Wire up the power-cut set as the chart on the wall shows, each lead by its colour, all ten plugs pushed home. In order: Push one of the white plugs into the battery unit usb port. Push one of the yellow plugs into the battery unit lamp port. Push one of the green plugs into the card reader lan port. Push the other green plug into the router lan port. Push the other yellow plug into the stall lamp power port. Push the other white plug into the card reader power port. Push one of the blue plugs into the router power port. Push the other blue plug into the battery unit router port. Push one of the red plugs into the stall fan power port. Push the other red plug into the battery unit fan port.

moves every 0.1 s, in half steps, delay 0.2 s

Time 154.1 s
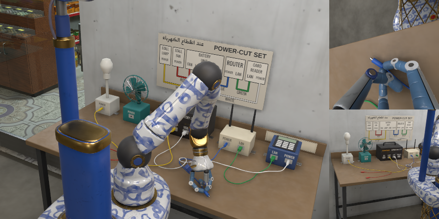C526 R554729527514591461469542585014t500528600i508501635m491502636e542602511

hold
R499482503
R498462508
R497444517500498500500
R496436529500492500500
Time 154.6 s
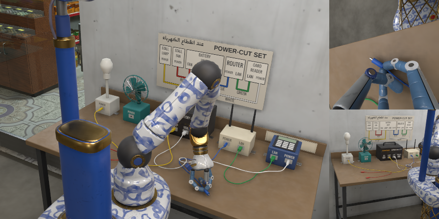C526 R553725528515591461469542585014t500528600i508502635m491502636e540599510

R491444554500478500500
R487460574499462503500
R489478580499450503500e492502520
R490488574501442502500e497504517
R490492567504438502500
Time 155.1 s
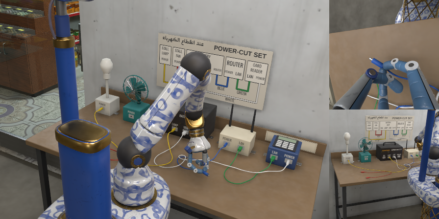C526 R551713545525591467443541572014t500528600i508502635m491502636e533594511

R489496563502438503500
R491498559501438502500
R490498557501436502500
R490498553502438503500e503500498
R493498553502438503500e507502496
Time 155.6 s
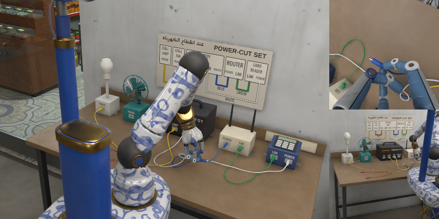C526 R549712562536592487413539529014t500528600i508502635m491502636e531595514

R493498553502438503500e508504494
R491498554502438503500
R491498554501436502500
R491498554499436503500
R489498556499438503500
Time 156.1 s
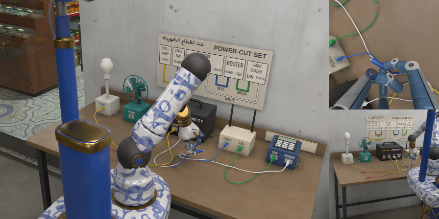C526 R546711576536593507409536481014t500528600i508502635m491502636e534596514

R490498560499438503500e529520497
R490500564499438503500
R491502569499440503500
R492508578499444503500
R497516584499450503500
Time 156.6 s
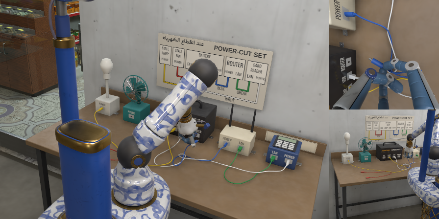C526 R543711595524594524436534431014t500528600i508502635m491502636e541603515

R506530580501464502500
R515538569503480501500
R518538551502492499500
R516532535
R510518518
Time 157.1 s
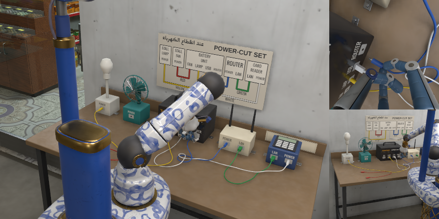C526 R545719612516595528454532417014t500528600i508502635m491502636e549617526

R504506507
Re505506497
hold
hold
R506494506495504503500
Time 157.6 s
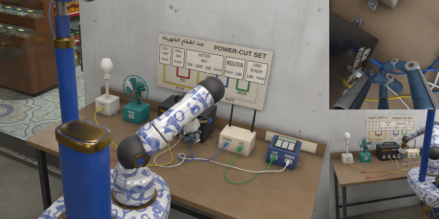C526 R546721614517594528454533418014t500528600i508502635m491502636e550621528

R511492512490508507500
R508496512
R504498507
R502498503
R503500505
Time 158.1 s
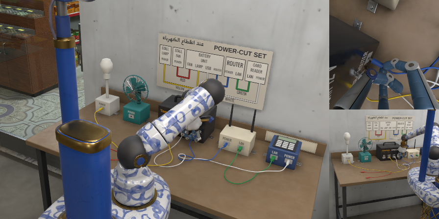C526 R548720616515596524450528418014t500528600i508502635m491502636e550623530

R503500505
R503498505
hold
R502500503
hold
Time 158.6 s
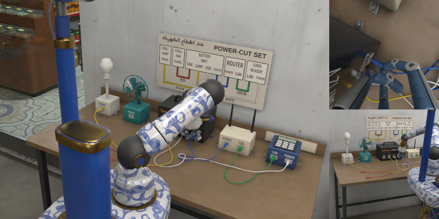C526 R548720617515596524450528418014t500528600i508503635m491504636e550624530

hold
R504498507502500499500
R505498511505502497500
R506498513507502496500
R506496513507500496500
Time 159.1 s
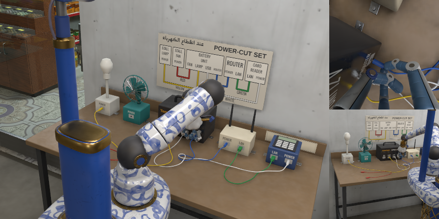C526 R549720618516596525450529419016t500528600i508505636m492505637e550624530

R507496514507500496500
R507496517t500500501
R508496519503500498500m509492493
R508498519t500500502i490492493
R506498513m509491493
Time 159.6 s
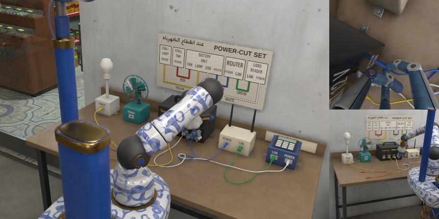C526 R550719620518594528450534420019t500528600i509508637m492509638e549623531

R505498511
R502500503t500500498i490491492
R499502496
R496504491
R494504487
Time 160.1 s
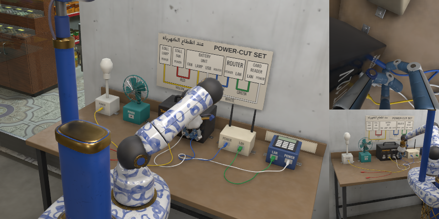C526 R549720620519594528450534420017t500528600i509506636m491507637e549622531

R496504491i491497494m510496494
Rt500500501m510499495
Rt500500502i491501495
hold
Rt500489516i496501497m505501496
Rt500463530i501505497m501504495
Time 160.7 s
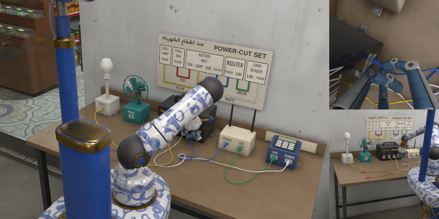C526 R549720618519594529450534420014t500528601i508500635m491502636e549621530

R498496497t500459528i506508496m495508494
R496480491t500468516i510511497m491510495
R494460487t500477509i507508498
R484454470t500478507i504503501m496503501
R468456449497496502500t500481504m499500502
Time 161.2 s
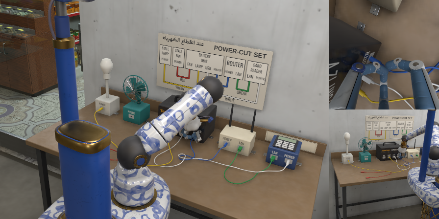C526 R547717615519593530451536421015t500491630i516510631m485510630e548618527

R439466438498490501500t500493501i500499501m500498502
R410478442498482501500t500502499e476454468
R387490468498472501500t500506499e477470491
R377496494500464500500e477486516
R374498510501458502500e480496531
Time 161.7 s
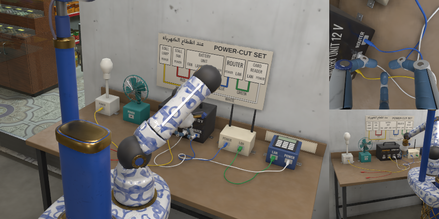C526 R532709603517593531458535416025t500477633i517510632m483510632e542605519

R379500514501454502500t500501500e485506534
R386500517501450502500e489514537
R389500517503450501500e491518537
R387498518504448502500
R390500516502448503500
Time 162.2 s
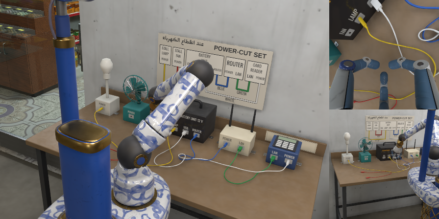C526 R497709607501593537500537407023t500481633i517510632m483509632e537607528

R390500516502448503500
R390500516504450502500
R390500516504450502500e484540554
R387500518502450503500e479546558
R385500520502454503500e468546560
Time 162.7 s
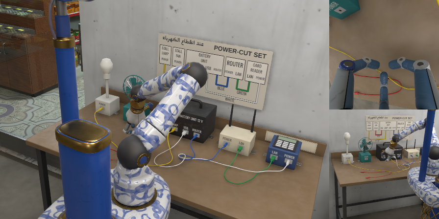C526 R467709611483592536542540418023t500481633i517510632m483509632e533614541

R380500519502458503500e456546564
R380506519502464503500e444544564
R381514520502470503500e433544562
R402530520503480501500e437546553
R427544520503488501500e444544543
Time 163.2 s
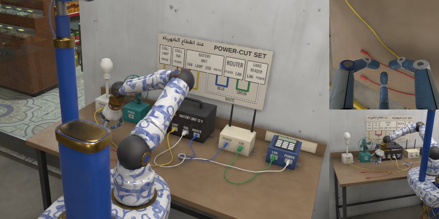C526 R438710615470591528566541437023t500481633i517510632m483509632e520626558

R456550517
R480546513
R494528506
hold
hold
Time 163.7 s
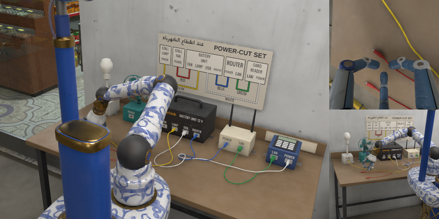C526 R423721619468591526571541443023t500481633i517510632m483509632e510635566

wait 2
R500500500
Rt500508506
Rt500512501
Rt500518493
Rt500520488
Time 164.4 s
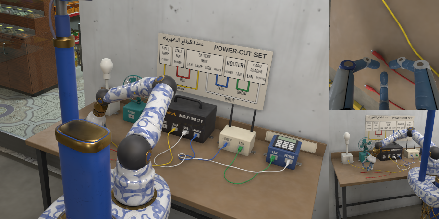C526 R423721620468591527570542443019t500487637i517510632m483509632e510635566

Rt500519487
Rt500517485
Rt500516484
Rt500514484
Rt500513485
